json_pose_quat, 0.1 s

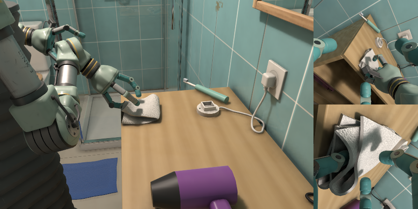R 396 -258 886, 43 -59 -68, 40 -55 73, 44, tips 0 -30 147, 26 15 146, -27 15 146. L 398 -9 1005, 64 -70 -33, 22 -24 95, 89, tips 0 53 147, 46 -26 147, -45 -27 147. Camera -109 -752 1288, 67 53 -51, 61 -79 -2
{"right": {"position": [0.396, -0.258, 0.886], "rotation": [0.381, 0.870, 0.286, 0.124], "gripper": 0.044, "thumb": [0.000, -0.030, 0.147], "index": [0.026, 0.015, 0.146], "middle": [-0.027, 0.015, 0.146]}, "left": {"position": [0.398, -0.009, 1.005], "rotation": [0.541, 0.760, 0.292, 0.210], "gripper": 0.089, "thumb": [0.000, 0.053, 0.147], "index": [0.046, -0.026, 0.147], "middle": [-0.045, -0.027, 0.147]}}

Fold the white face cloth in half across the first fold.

{"right": {"position": [0.397, -0.258, 0.889], "gripper": 0.043, "thumb": [0.000, -0.030, 0.146], "index": [0.025, 0.015, 0.146], "middle": [-0.025, 0.015, 0.146]}, "left": {"rotation": [0.540, 0.760, 0.292, 0.210], "gripper": 0.090, "index": [0.046, -0.027, 0.147], "middle": [-0.046, -0.027, 0.147]}}
